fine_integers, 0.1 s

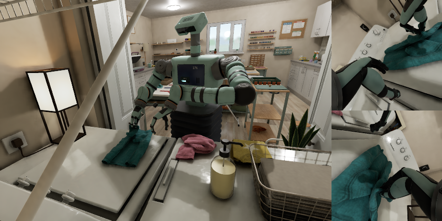R 456 -157 78, 15 -20 -97, 96 27 9, 0, tips 10 30 105, 18 38 104, 5 42 105. L 457 24 104, 10 1 -100, -91 40 -9, 58, tips 13 -4 104, 18 -74 105, 4 -75 106. Base. Camera 1013 470 470, -76 -55 -35, -57 82 -6
45608,-15662,7834,17658,22982,-979,0,977,3036,10545,1795,3832,10422,542,4236,10547,45741,2369,10358,-16697,25585,-709,5752,1262,-430,10439,1795,-7420,10486,398,-7464,10573,0,0,0

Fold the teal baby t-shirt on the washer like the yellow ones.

45316,-15115,7137,17542,22852,-1091,0,1524,5818,9350,1547,2524,9753,453,3427,10148,46027,2545,10301,-16304,25861,-743,5708,1285,-405,10407,1800,-7426,10483,322,-7439,10509,0,-6,-5
